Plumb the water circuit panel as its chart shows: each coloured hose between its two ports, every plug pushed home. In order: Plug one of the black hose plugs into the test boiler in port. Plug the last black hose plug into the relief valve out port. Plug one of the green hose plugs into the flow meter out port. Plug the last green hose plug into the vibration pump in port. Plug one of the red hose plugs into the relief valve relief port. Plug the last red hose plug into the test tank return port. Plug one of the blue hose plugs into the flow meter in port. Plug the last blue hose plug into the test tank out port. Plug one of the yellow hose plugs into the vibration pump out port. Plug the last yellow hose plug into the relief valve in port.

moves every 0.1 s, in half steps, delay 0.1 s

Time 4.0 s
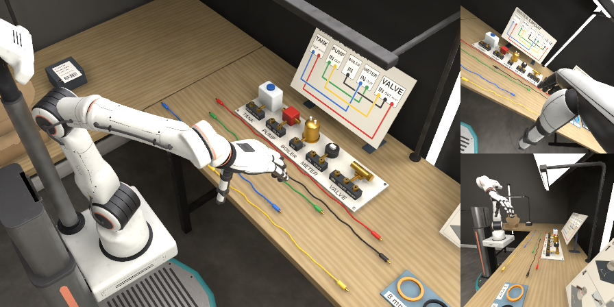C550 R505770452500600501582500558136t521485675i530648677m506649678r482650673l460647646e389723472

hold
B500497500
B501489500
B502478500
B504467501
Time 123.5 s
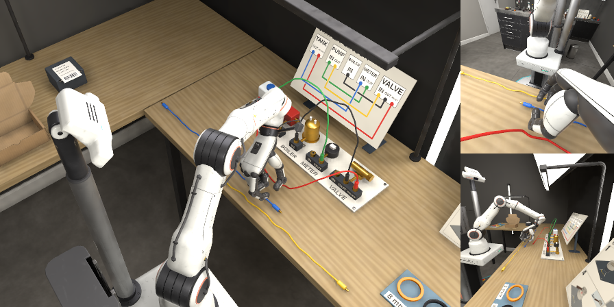C550 R525838493531589467422504437008t524545654i525588657m509561605r486558594l470555585e487741453

hold
R503506486
R507514473
R508520467
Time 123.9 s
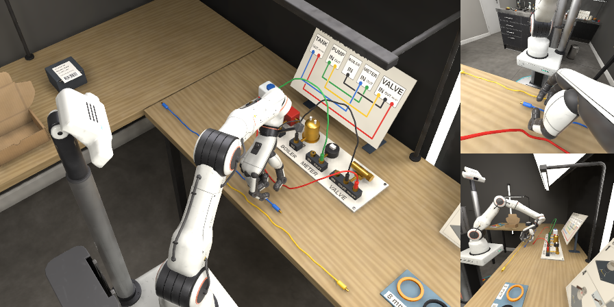C550 R526840491531589467423503436008t524545654i525588657m509561605r486558594l470555585e487740452

R507520470
R505520478
R502520485500498500500
R501520490
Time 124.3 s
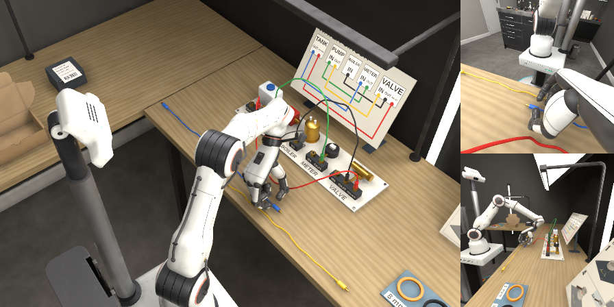C550 R527844486531589467423503436008t524545654i525588657m509561605r486558594l470555585e488740451

R500520496
R501514497
R499510498
R499506498
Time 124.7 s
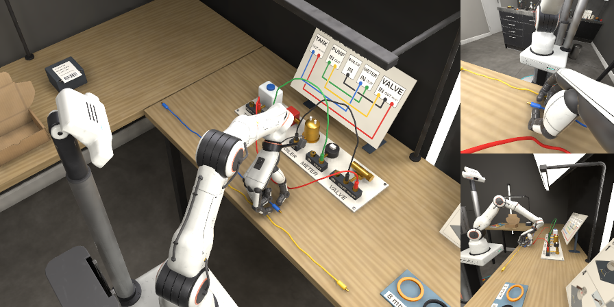C550 R527848486531589467423503436008t524545654i525588657m509561605r486558594l470555585e489741452

hold
hold
Rt500504500i500497501
Ri500496501
Rt500504500
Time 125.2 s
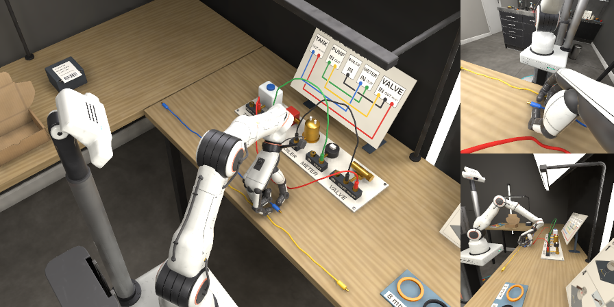C550 R527849486531589467424503436004t524548654i525586656m509561605r486558594l470555585e489741452

Rt500503500i500496500
Ri500496500
Rt500503500i500496500
Rt500503500i500496500
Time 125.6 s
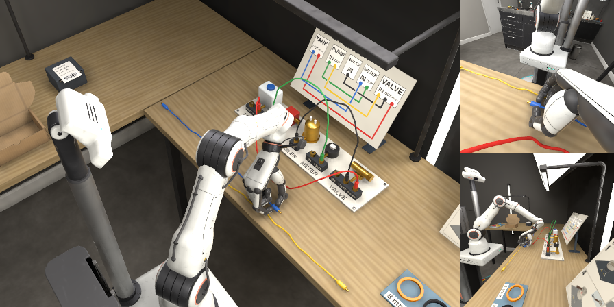C550 R527849486531589467424503436000t525551654i526583656m509561605r486558594l470555585e489741452

Rt500503500i501496500
Rt500499500i500501500
Rt500507497i501493497m500500499r500500498l500500498
Rt502516492i503484492m500500496r500500496l501500496
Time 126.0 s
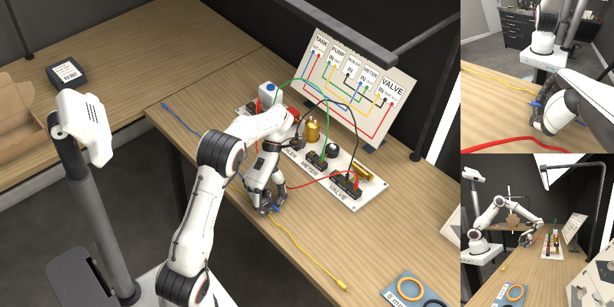C550 R527849486531589467423503436000t525553654i526582656m509561605r486558594l470555585e489741452

R501502497t503524486i505476486m500499495r500500496
Rt503523487m500500495r500500496l501501496
Rm500500495r499500496l501501496
Rm500500496r499500496
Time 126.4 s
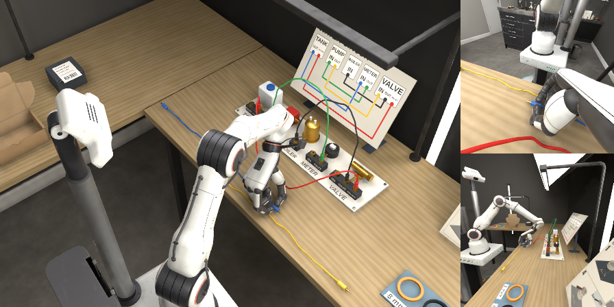C550 R527849485531589467423503436000t525555654i526580655m509561598r486557588l470556579e489741452

Rt504524486i505477486m500500496r500501496l500501497
Rm500500496r500501496l500501497
R499496498502500499500m500500496r500501496l500501497
R499482498503500498500m500501496r500501496l500501497
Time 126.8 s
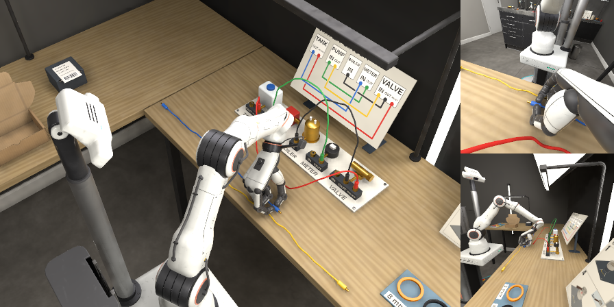C550 R527849486531589467424503436000t525555654i526580656m509561593r486558583l470557575e489741452

R501462497511502498500t503523487i505477487
R500442496524510504500t503519489i504481489m500501497r499501497l500501498
R501432495537520510500t502516492i503485492m500501497r499502498l500501498
R504436495546528519500t503518490i504482490m500502498l500501499
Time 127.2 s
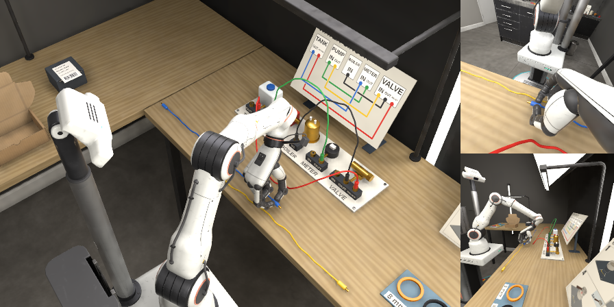C550 R527840486528593477420510440000t525554654i526580656m509563589r486559579l469559572e487736445

R504444495552534524500t503521488i504480488r500502499
R507448500557536524500t503523487i505478486m500501501
R510454505557536521500t503524486i505477485r500501500
R513458511559536520500
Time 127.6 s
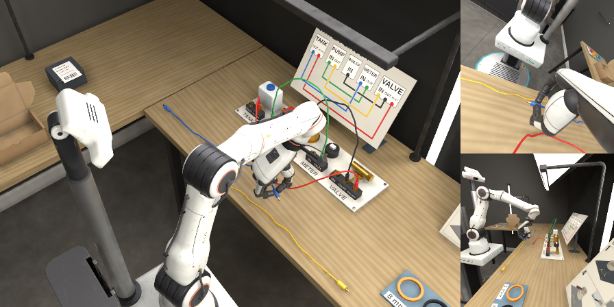C550 R527828488510599512406514468000t525555654i526580656m509564588r486561579l469559571e484727427

R517462516560538517500
R519468519558538514500
R519472524557540512500
R521476527557542510500
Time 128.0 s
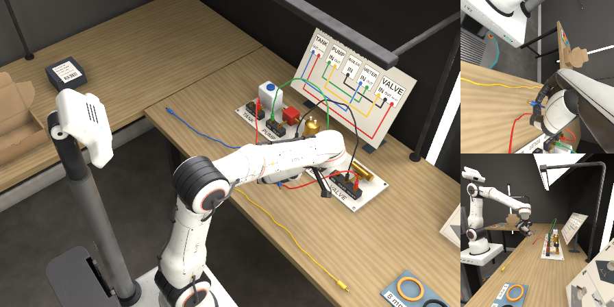C550 R531819496508583555400506506000t525555654i526580656m509564589r486561579l469559572e478722412

R521478531558544507500
R522480533556546503500
R525482537551548499500
R527484544548552494500
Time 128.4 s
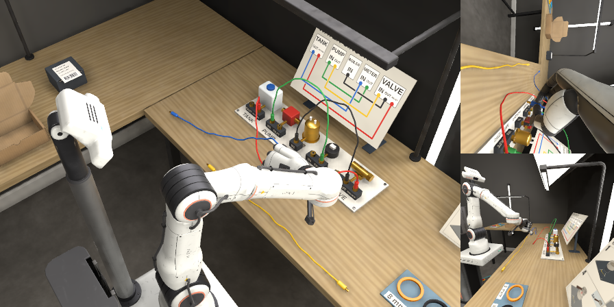C550 R537814504526560576407494536000t525555654i526580656m509564589r486561579l469559572e473721407

R529486548541554491500
R529488548532550487500
R530490550524546485500
R532492553515542486500
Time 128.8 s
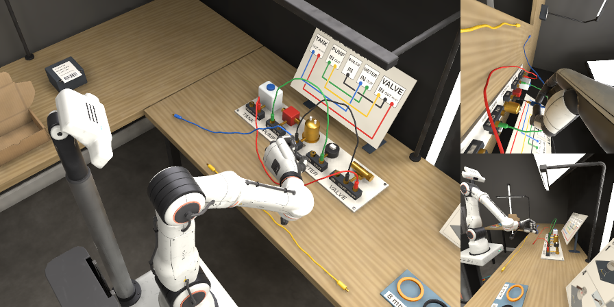C550 R546810515559536573427486566000t525555654i526580656m509564589r486561579l469559572e467720405

R534496556509542488500
R539502560501540490500
R544512565494538494500
R543540558488534503500
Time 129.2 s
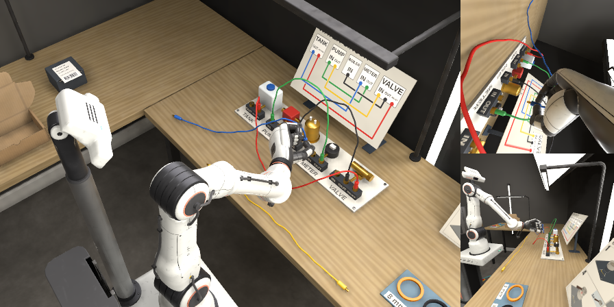C550 R558810529583529548453489588000t525555654i526580656m509564589r486561579l469559572e471721411

R538572543483530510500t504525485i505476485
R527576526485518509500
R514556512490506506500
R505528504
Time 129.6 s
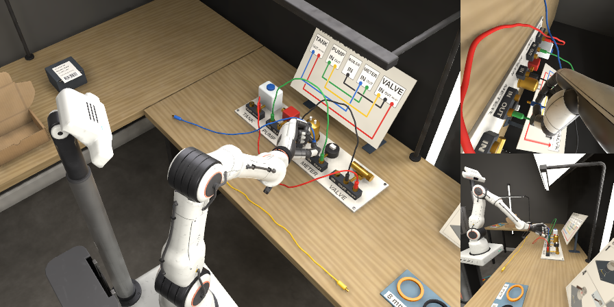C550 R564825534587539531468498595000t525555654i526580656m509564589r486561579l469559572e478724423

R500510500
Rt503523487i504478487
Rt503519490i504482490m500500498r499501498l500501499
Rt501515493i502486493m500501497r499502498
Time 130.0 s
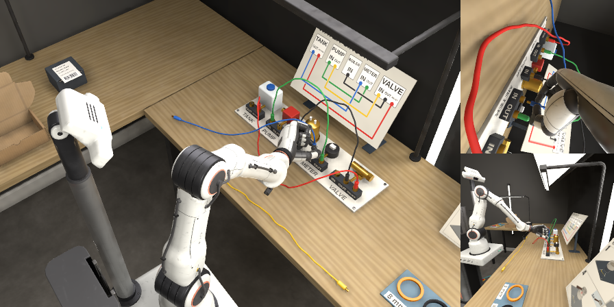C550 R564826535587539531467498594000t525554654i526580656m509564588r486561578l468560571e478725424

Rt501512494i502488494m500500498
Rm500500501r500500501l501500501
Rt502512494l501499501
R499502498498500504500
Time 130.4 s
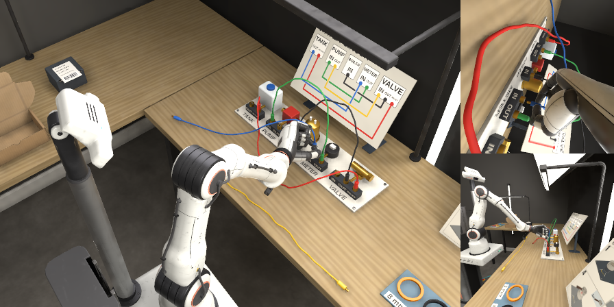C550 R564826535587539531467498594000t524554654i526580657m509565587r485562578l468560571e478725424

R499506498497500507500
R499506498
R499506498
R499506498
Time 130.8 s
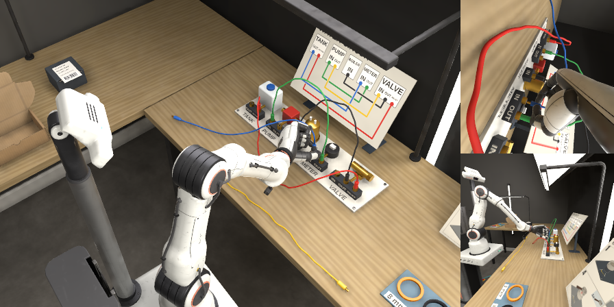C550 R564829535586542530467498594000t524554654i526580657m509565588r486562579l468560571e479725424

R499508498
R500512496
R500512496t502514493i503486493m500499501l501500501
R500510496t503517492i504484491
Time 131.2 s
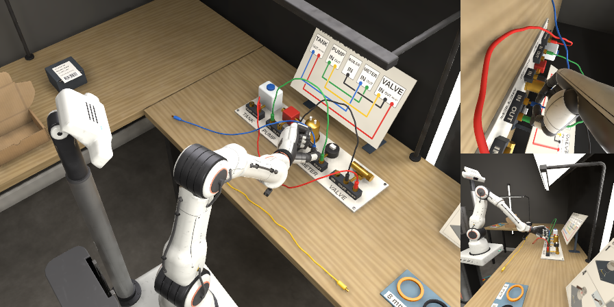C550 R564830535586542531467498594000t524554654i526580657m509565588r486562579l468560572e480725425

Rt503519490i504482489
R500508496t504521488i502478487
Rt505524486i502476484
Rt506525485i506475484
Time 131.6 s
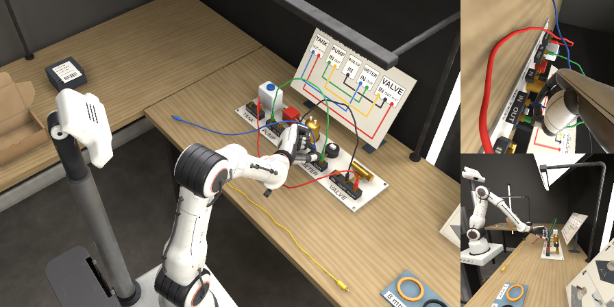C550 R564831535586542531467498594000t522555654i526580657m509564589r486562579l469560572e480725426

hold
R501502497t504517491i504483490
R500500500t501504498i501496498
R499500498t499499500i498500500
R500500496t499498500i495501500
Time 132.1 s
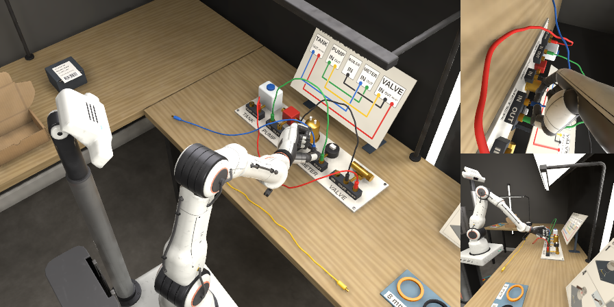C550 R564830535585542530467498594000t522555654i529581657m509564589r486562579l469560572e480725426

Rt500498500i498502500
R502496499t500498500i499503500
R502492499t500497499i499503499
R501484497497500499500
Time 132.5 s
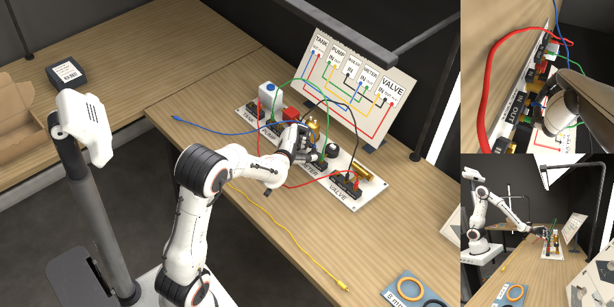C550 R564830535585542530467498594000t522552655i525583657m509564589r486562579l469560572e480725426

R501476497t503505500i501494499m499498517r500495515l502496513
R500474500t503505501i501495500
R502478499i501495500
R501488497t500503500i500495500
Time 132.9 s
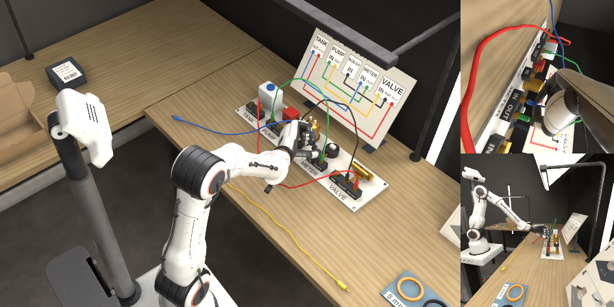C550 R564826535586542530467500594000t524555655i526580657m509561604r486557593l470556584e478724423

Rt500503500i500495500
Rt500504500i501495500
Rt500499500i501494499
Rt500499499i500497499
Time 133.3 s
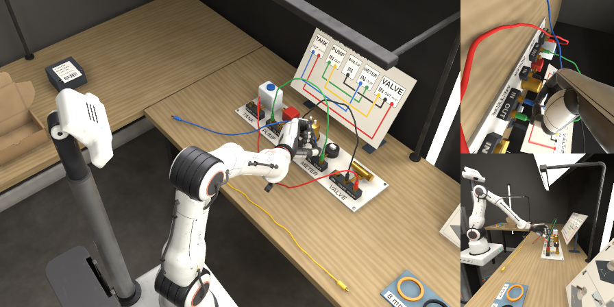C550 R565825535586542530467500594000t524556656i526577658m509562605r486557594l470556585e478724423

Rt500505497i500495497m500500499r500500499l500500499
Rt501511495i501492495m500500496r500500496l500500496
Rt502515493i503488493m500500495l501500496
Rm500500495r500500496l501501496
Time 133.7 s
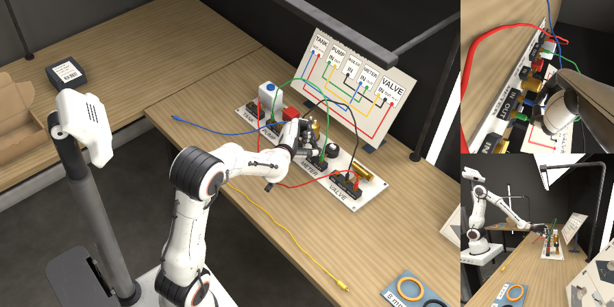C550 R565825535586542530467499594000t524556655i526576658m509562604r486557592l470556583e478724423

Ri502488493m500500495r500500496l501501496
Rm500500496r500501496
Rm500500496r500501496l500501497
Rm500500496r500501496l500501497
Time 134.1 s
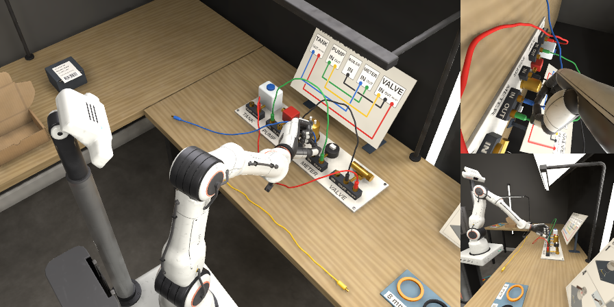C550 R565825535586542530467499594000t524557655i527576658m509562596r486557586l470557578e478724423

R499502498m500500496r500501496l500501497
R496504498m500500496r500501496l500501497
R496510498m500501497r500501497l500501497
R495516496m500502498r500502498l500501498
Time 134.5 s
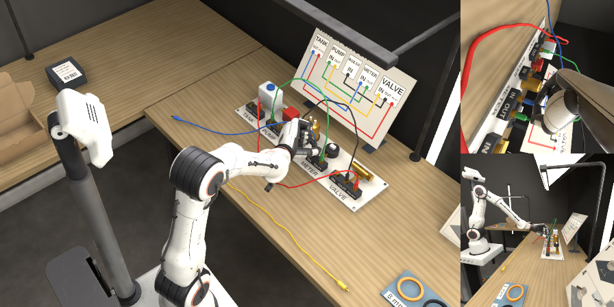C550 R564825535586542530467499594000t524557655i526576658m509562592r486558582l469558574e478724423

R497520495m500502498
R497524495r499502499
R500526496r499502499
R499526494
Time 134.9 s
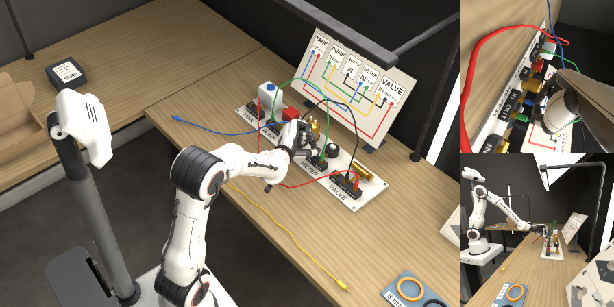C550 R564826535586541530467499594000t524557655i526576658m509564589r486560580l469559572e478724424

hold
hold
R498508497
R499500498500500500500t502508495i502492494m500499503r500499502l501499502
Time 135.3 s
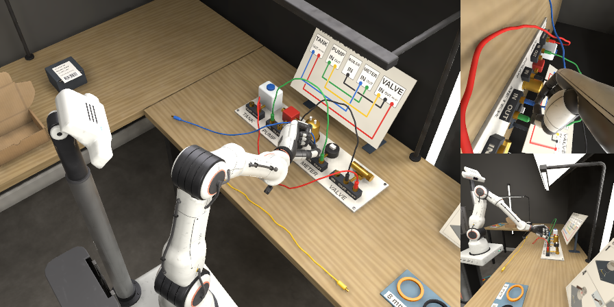C550 R564827535586542530467499594000t524557655i526576658m509564589r486561579l469559572e478724424

R499498498t501498498i500502497m500498509r500499505l501498505
Rt501489501i499510499m500500510r500499508l501498507
Rt500487502i498512500m500499512r500497511l501497509
Rt500490501
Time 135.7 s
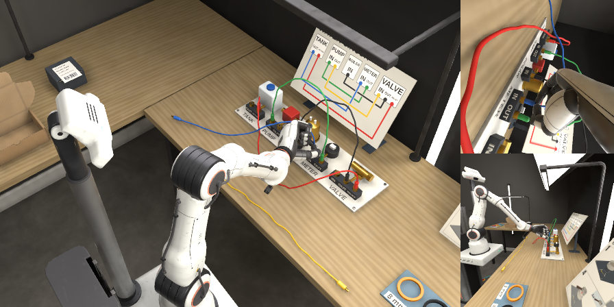C550 R564827535586542530467499594000t525554654i526580656m509562597r486560585l469557577e478724424

R502498499t500497499m500499505
Rt500500499r500500502l500500502
Ri500499500
Ri500499500
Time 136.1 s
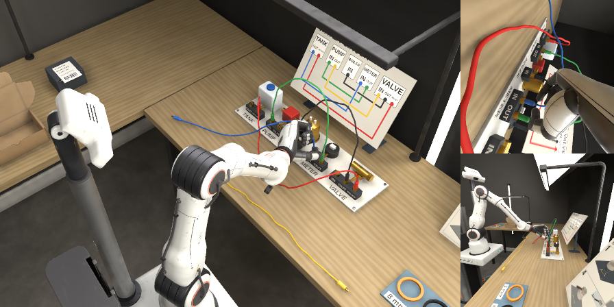C550 R564827535586541530467499594009t524545655i525589657m509561605r486557594l469555585e478724424

R496496498
R484494493
R469488488500498500500
R448468480502494499500
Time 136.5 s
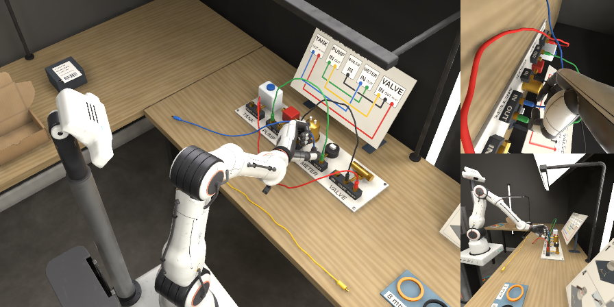C550 R561826534586541531466499594009t524545655i525589657m509561605r486557594l469555585e476724422

R432446476507492500500
R423430488514496508500
R416424509520498521500
R403440533521498534500
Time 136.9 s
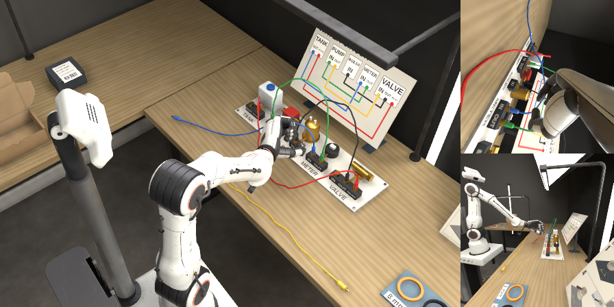C550 R547814532583542537463490592009t524545655i525588657m509561605r486557594l469555585e468721411

R395468550517498543500
R390484562512498551500
R392492565511500557500
R392496565510502562500
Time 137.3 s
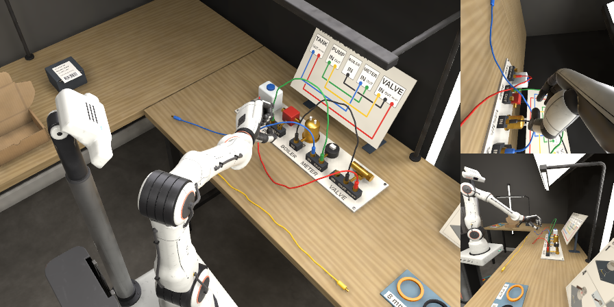C550 R522808543565563543470469590008t524545655i525588657m509561605r486557594l469555585e463720403

R392500565506506564500
R391500567506508567500
R389502568504510568500
R399504564499512564500
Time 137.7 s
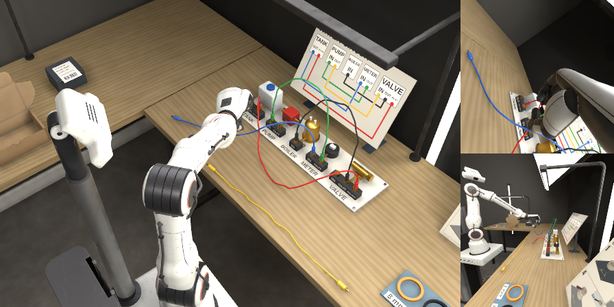C550 R497810557530585542495457590008t524545655i525588657m509561605r486557594l469555585e464720409

R401508560496512559500
R408508553495512550500
R422508545496510540500
R431508540496510535500
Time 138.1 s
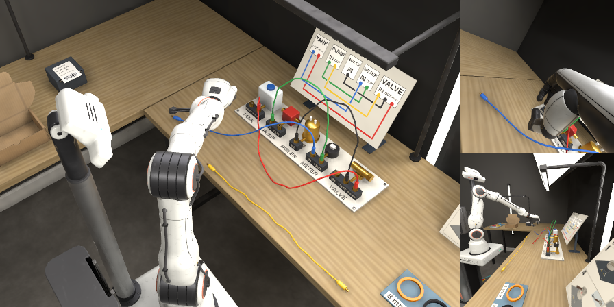C550 R473813570495593536522466592008t524545655i525588657m509561605r486557594l469555585e464722422

R429512541493512535500
R410524552489512540500
R401542560487514543500
R423574547480518540500
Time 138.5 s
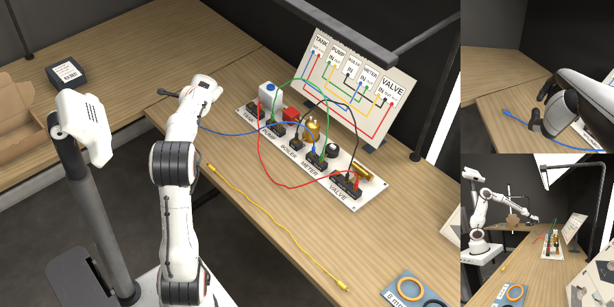C550 R453819581470591528539484591008t524545655i525588657m509561605r486557594l469555585e463727436

R456594527478518532500
R480582510485512518500
R496558500492506507500
R502526496
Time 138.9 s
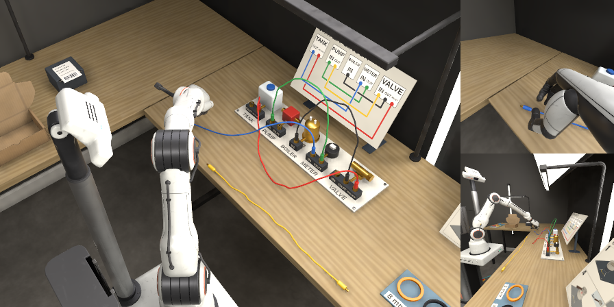C550 R446837584459589519548503588008t524545655i525588657m509561605r486557594l469555585e462733448

R503508498500500500500
hold
hold
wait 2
R491508508
